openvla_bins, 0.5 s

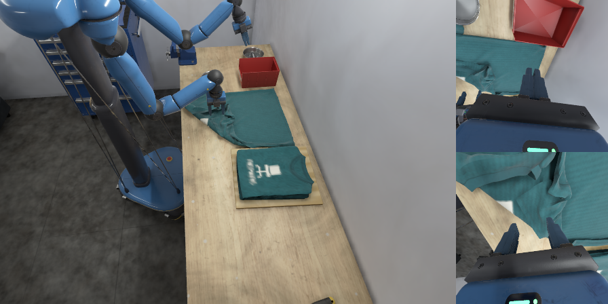R -61 -216 1377, 0 59 81, 99 -10 8, 58. L 104 -602 1406, 32 64 70, 94 -31 -14, 4. Base. Camera 1991, 3 -58 -81

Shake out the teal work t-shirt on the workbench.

124 145 173 127 124 131 100 128 128 128 128 128 128 19 128 128 128
